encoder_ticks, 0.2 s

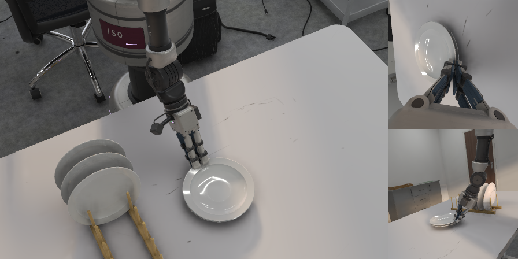R joints -32 56 108 -33 -20 106, 492 350 44, 35 44 -82, -52 -64 -57, 6. Torso joints 59. Camera 1203 591 1227, -55 -19 -81, -31 95 -2
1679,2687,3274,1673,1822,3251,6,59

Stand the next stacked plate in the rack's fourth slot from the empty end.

1692,2684,3330,1741,1713,3168,0,59
